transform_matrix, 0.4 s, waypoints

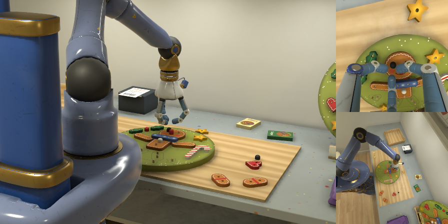R 549 17 66, 0 0 -100, -64 -77 0, 20, tips 0 -18 133, 16 9 133, -15 8 132. Base. Camera -1008 -715 650, 86 41 -30, 43 -90 2
matrix: 0.769 -0.639 0.000 0.549 -0.639 -0.769 -0.004 0.017 0.003 0.003 -1.000 0.066; gripper: 0.020; thumb: 0.000 -0.018 0.133; index: 0.016 0.009 0.133; middle: -0.015 0.008 0.132
base: 0.000 0.000 0.000

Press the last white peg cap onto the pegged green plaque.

matrix: 0.769 -0.639 -0.001 0.569 -0.639 -0.769 -0.004 0.057 0.002 0.004 -1.000 0.069; gripper: 0.023; thumb: 0.000 -0.020 0.133; middle: -0.017 0.009 0.132
